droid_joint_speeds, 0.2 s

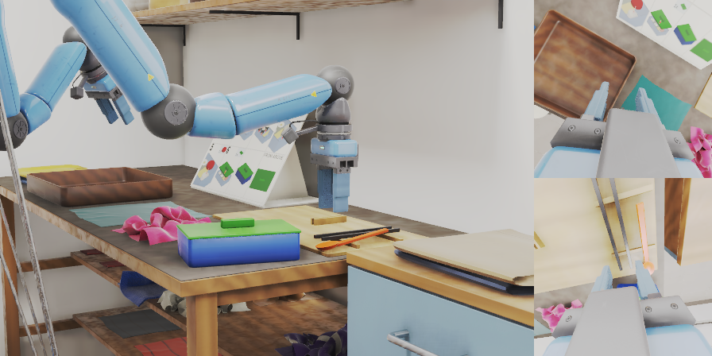R joints 13 27 77 0 -104 -5, 581 -330 82, -1 0 -100, -13 -99 0, 43. L joints 29 5 128 7 -102 -10, 480 402 215, 51 14 -85, 26 -97 0, 50. Torso joints 687. Base. Camera -428 -1612 344, 55 82 -13, 83 -56 -1

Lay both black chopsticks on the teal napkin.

[-0.04, 0.57, -1.06, 0.00, 0.49, -0.13, 0.54, 0.00, 0.00, 0.00, 0.00, 0.00, 0.00, 0.46, 0.000, 0.000, 0.000, 0.00]
